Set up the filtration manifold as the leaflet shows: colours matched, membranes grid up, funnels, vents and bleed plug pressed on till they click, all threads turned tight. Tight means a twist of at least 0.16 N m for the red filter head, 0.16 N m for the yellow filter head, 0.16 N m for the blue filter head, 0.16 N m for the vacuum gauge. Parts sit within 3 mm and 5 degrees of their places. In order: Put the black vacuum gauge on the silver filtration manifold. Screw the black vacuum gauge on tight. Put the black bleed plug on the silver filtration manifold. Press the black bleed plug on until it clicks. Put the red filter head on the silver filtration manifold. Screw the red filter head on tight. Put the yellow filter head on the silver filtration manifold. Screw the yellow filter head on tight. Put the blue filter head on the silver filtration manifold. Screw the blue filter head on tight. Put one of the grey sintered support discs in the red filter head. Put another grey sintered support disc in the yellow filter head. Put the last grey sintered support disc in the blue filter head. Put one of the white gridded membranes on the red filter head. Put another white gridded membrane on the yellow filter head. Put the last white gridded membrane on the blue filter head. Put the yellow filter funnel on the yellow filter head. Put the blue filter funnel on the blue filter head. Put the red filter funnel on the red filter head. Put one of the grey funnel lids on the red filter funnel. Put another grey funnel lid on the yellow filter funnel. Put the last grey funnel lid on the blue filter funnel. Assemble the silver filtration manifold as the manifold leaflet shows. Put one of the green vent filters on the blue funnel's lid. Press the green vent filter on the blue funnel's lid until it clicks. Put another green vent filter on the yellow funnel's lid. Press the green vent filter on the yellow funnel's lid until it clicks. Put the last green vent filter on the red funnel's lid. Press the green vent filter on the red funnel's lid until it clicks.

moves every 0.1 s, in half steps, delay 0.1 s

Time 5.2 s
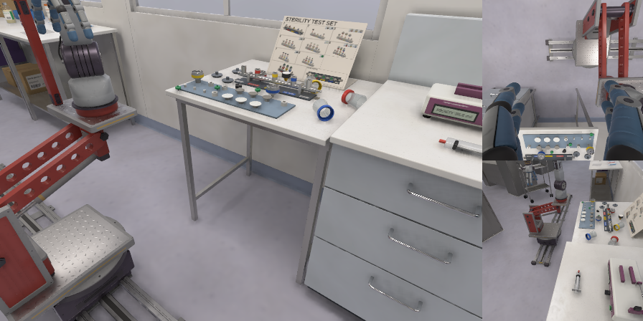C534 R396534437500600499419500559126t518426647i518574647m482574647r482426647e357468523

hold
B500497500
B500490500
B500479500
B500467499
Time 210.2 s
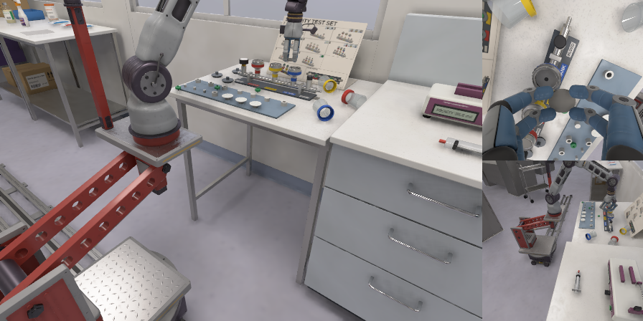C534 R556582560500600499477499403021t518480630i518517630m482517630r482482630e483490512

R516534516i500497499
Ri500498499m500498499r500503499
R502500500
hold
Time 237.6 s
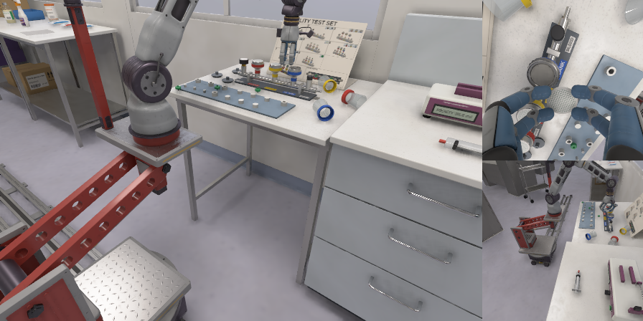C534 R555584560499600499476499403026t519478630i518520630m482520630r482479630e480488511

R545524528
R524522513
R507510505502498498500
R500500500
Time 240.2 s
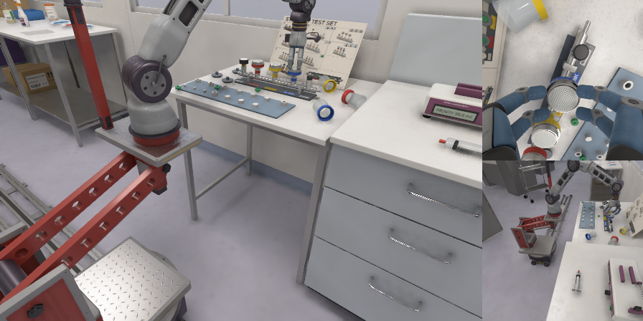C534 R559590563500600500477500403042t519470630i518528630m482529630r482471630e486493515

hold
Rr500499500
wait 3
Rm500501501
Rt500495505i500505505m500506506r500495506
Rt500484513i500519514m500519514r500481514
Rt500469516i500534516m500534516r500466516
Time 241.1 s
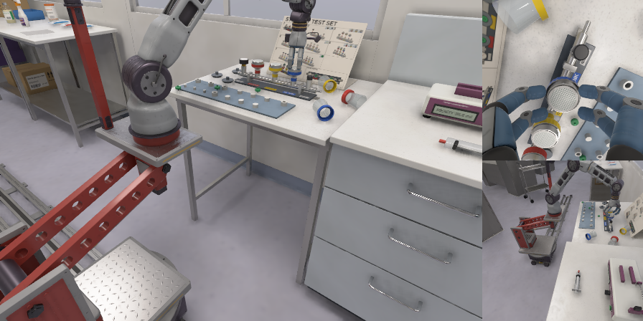C534 R559590563500600500477500403049t519468633i518532633m482533634r482467633e486493515

Rt500465511i500538510m500537510r500463510
Ri500526503
Rt500485500r500488500
Rt500493499r500496500
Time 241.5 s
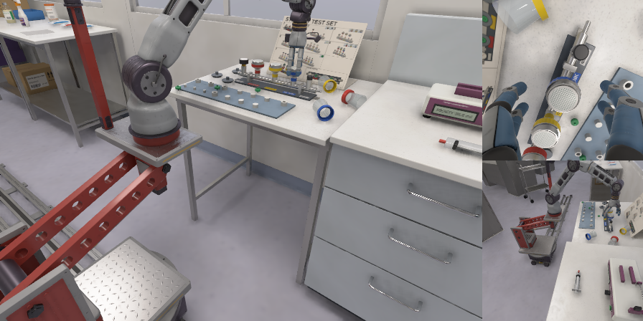C534 R559590563500600500477500403126t519427647i518574646m482573646r482426647e486493515

Ri500501500m500501500
R502498500498496500500t500503499i500498500m500498500r500502500
R510484503498468498500t500508500i500494500m500494500r500506500
R521470509499434496500t500511500i500491500m500491500r500509500
R540466514497410494500t500511500i500490500m500489500r500510500
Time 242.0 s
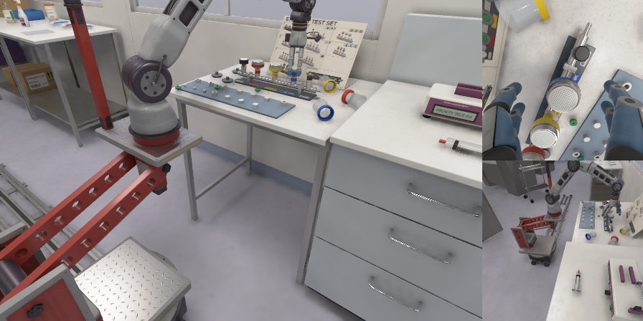C534 R561589564501600499491499400122t519432647i518570647m482569647r482430647e486494515

R560476518495400493500t500508500i500489500m500489500r500511500
R574488522493400495500t500506500i500489500m500489500r500511500
R579496525491402495500t500504500i500489500m500489500r500511500
R579508525491406495500t500504500i500489500m500489500r500511500
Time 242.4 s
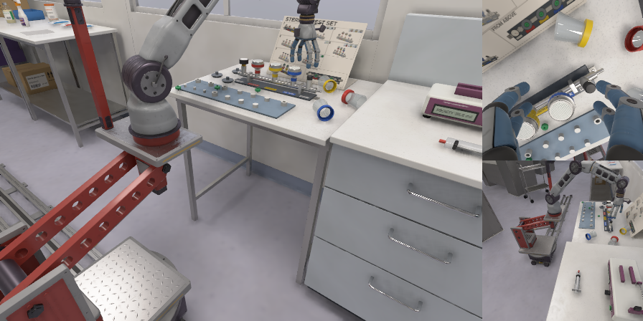C534 R573584567506600497555494417098t519443647i518557647m482556647r482443647e494502519

R577516525490410497500t500506500i500495500m500495500r500509500
R576524523488412496500t500507500i500495500m500495500r500504500
R570528522488410496500t500508500i500497500m500497500r500503500
R558530518486406496500t500499500i500494500m500494500r500505500
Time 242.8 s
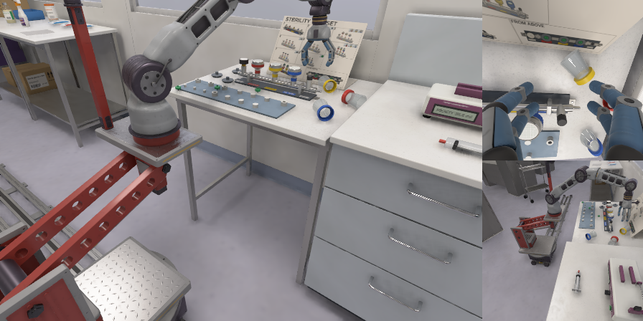C534 R589587572511599494593487466083t519450647i518549647m482548647r482452647e504518525

R544528514486410498500i500499500m500499500r500501500
R525518510490440499500t500499500i500499500r500501500
R510506503496474499500m500501500
Rt500506500i500494500m500494500r500506500
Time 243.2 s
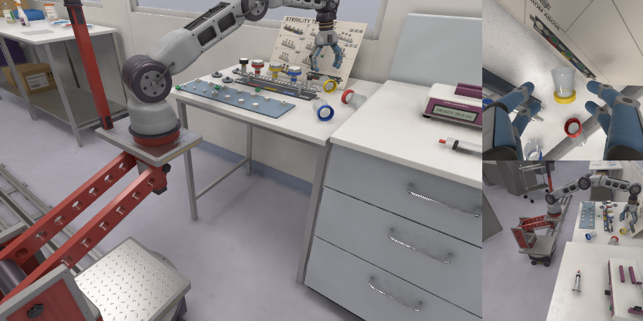C534 R596592575515599493598486516081t519449647i518546647m482546647r482455647e508526528

Rt500503500i500501500m500499500r500499500
Rt500503500i500498500m500498500r500502500
R504514501t500502500i500499500m500499500
R508540499t500504500m500499500
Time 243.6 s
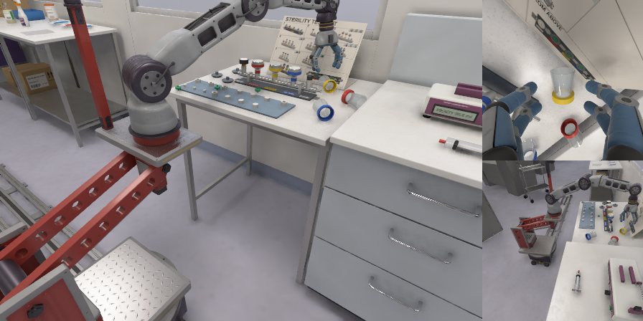C534 R596592575516599493597486517075t519453647i518544647m482544647r482456647e508526528

R512564498i500494500m500493500r500506500
R513572496t500512498i500481497m500481497r500519497
R511562495t500501500i500501500m500501500r500500499
R508548497t500499500i500505500r500495500
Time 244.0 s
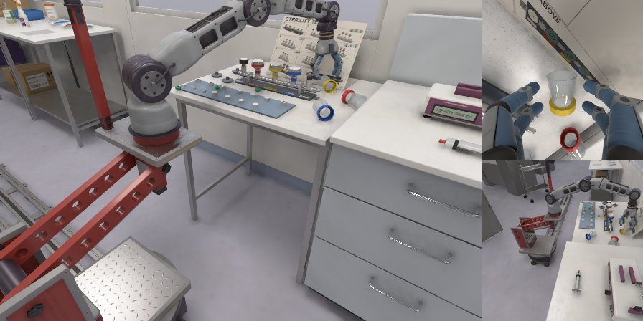C534 R599604574515599493598486517056t519461646i518533646m482533646r482466646e510531528

R506528499m500511501
R502514500
hold
R500500500
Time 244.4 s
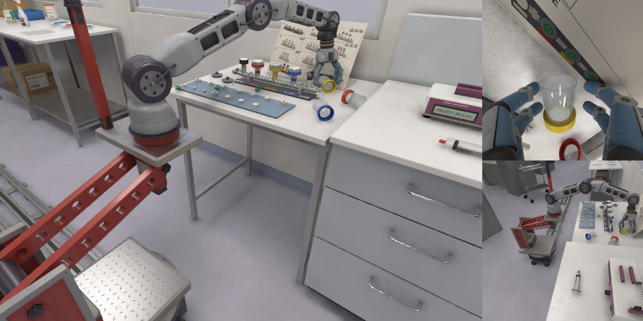C534 R599609574515599493598486517068t519458647i518541646m482542647r482458647e511533528

hold
Rt500502500i500499500m500498500r500502500
Rt500505500i500495500m500495500r500505500
hold
Rt500505500i500495500m500495500r500505500
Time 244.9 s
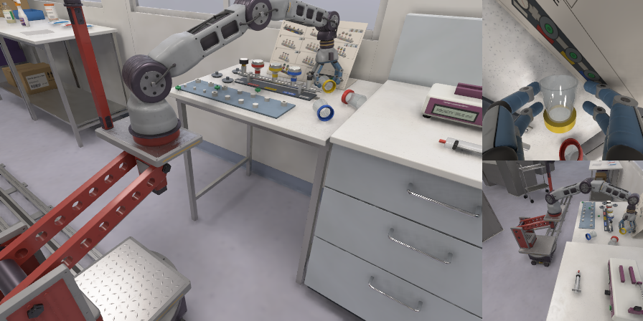C534 R599609574516599493597486517060t519462647i518538646m482539646r482461647e511533528

Rt500505500i500495500m500495500r500505500
Rt500505500i500495500m500495500r500505500
Rt500505500i500495500m500495500r500505500
Rt500500499i500500501m500495500r500505500
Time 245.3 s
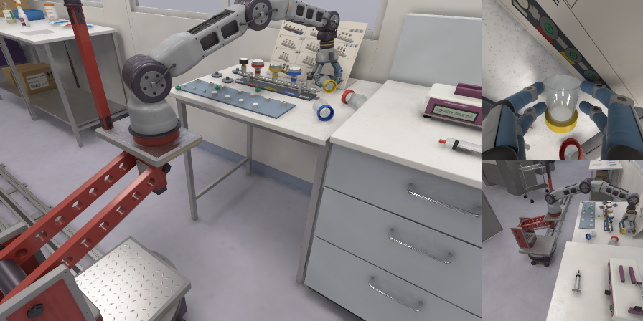C534 R599609574516599493597486517054t519465647i518535647m482534647r482466647e511533528

Rm500495500r500505500
Rt500499500m500495500r500505500
Ri500499499m500495500r500500499
Rt500505499i500491498m500493498r500508498
Rt500517496i500474493m500477493r500525493
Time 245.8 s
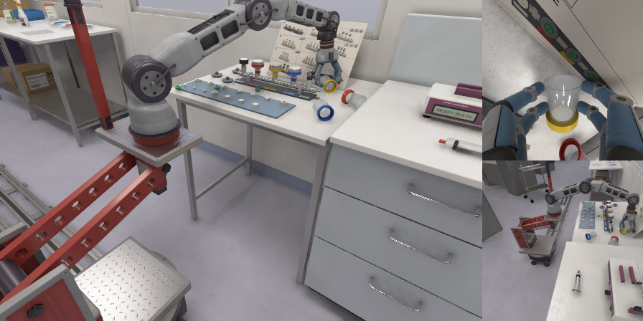C534 R600609574516599493597486517054t519465647i518535647m482529647r482468646e511533528

Rt500528491i500461486m500463484r500539484
Rt500530490i500458483m500459481r500543481
Ri500458483
hold
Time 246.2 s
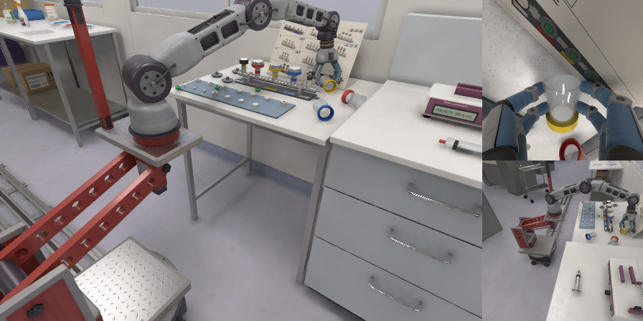C534 R599609574516599493597486517049t519468646i518533646m482528646r482471646e511533528

hold
R496476499
R488448500502500502500
R469418502506496513500
R451408501512490528500
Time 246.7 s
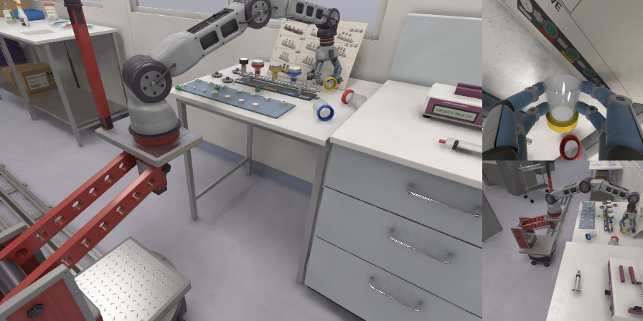C534 R597600574513599495598488518049t519468646i518533646m482528646r482471646e509529527

R434400499520482545500
R419400499529476554500
R407410499538474560500
R401420498546476559500
